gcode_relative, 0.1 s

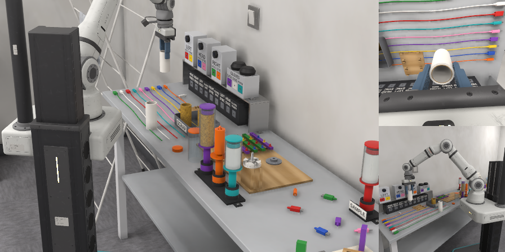R 624 -192 227, 0 1 -100, 84 54 0, 43. Base. Camera -1940 -694 919, 92 14 -36, 15 -99 0

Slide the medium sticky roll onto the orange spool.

G91 G1 X-21.2 Y-9.6 Z6.4 A0.1 B-0.2 C-1.5 S42.1
